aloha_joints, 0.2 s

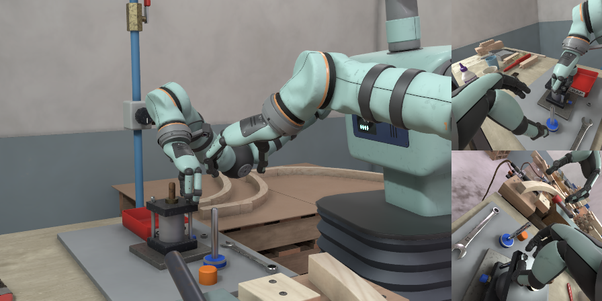R joints 57 16 -20 90 106 -120 3, 494 -7 110, 0 0 -100, -4 100 0, 10, tips 15 23 90, 15 55 91, 5 37 61. L joints 54 76 -36 130 91 -61 85, 449 130 200, -11 -56 -82, -98 20 0, 60, tips 12 -3 105, 20 -75 105, 6 -76 105. Torso joints 222. Base. Camera 705 865 346, -30 -94 -15, -95 31 0
[0.948, 1.321, -0.631, 2.269, 1.590, -1.059, 1.487, 0.75, 0.012, -0.003, 0.105, 0.020, -0.075, 0.105, 0.006, -0.076, 0.105, 0.998, 0.274, -0.356, 1.570, 1.857, -2.103, 0.046, 0.13, 0.015, 0.023, 0.090, 0.015, 0.055, 0.091, 0.005, 0.037, 0.061, 0.222, 0.000, 0.000, 0.000]

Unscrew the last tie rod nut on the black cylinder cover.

[0.948, 1.322, -0.630, 2.270, 1.591, -1.059, 1.487, 0.75, 0.012, -0.002, 0.105, 0.020, -0.075, 0.105, 0.006, -0.076, 0.105, 0.926, 0.282, -0.372, 1.741, 1.589, -2.005, 0.375, 0.13, 0.015, 0.023, 0.090, 0.015, 0.055, 0.091, 0.005, 0.037, 0.061, 0.222, 0.000, 0.000, 0.000]
